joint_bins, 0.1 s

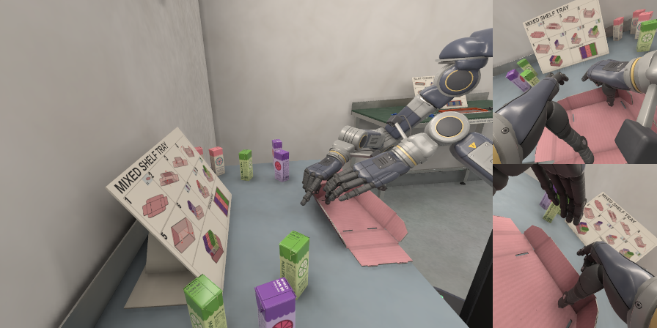R joints 31 40 -68 90 28 -47 11, 582 -13 921, 30 19 -94, 78 51 35, 72, tips 15 -12 123, 15 105 124, 6 44 74, -10 40 66, -22 39 60. L joints 26 32 -59 113 5 -85 58, 503 47 977, 19 -32 -93, -97 -19 -13, 96, tips 15 36 106, 21 -130 107, 4 -130 108, -12 -131 104, -30 -123 86. Torso joints 602. Base. Camera 774 585 1293, 1 -93 -37, -100 2 -7

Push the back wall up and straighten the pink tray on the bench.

130 129 125 128 129 129 128 191 128 128 128 128 128 128 128 128 128 128 128 128 128 128 128 128 128 128 128 128 128 128 255 128 128 128 128 128 128 128 128 128 128 128 128 128 128 128 128 128 128 128
